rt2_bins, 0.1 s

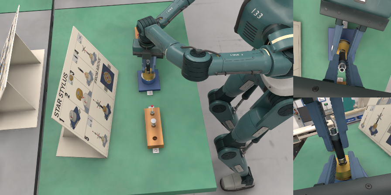R 492 3 70, 17 97 -15, 98 -17 0, 26. L 492 7 109, 0 0 -100, -99 15 0, 15. Base. Camera 536 1061 1310, -2 -59 -80, -100 6 -2

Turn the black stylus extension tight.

0 128 128 128 128 128 128 195 128 128 128 128 128 90 229 128 128 128
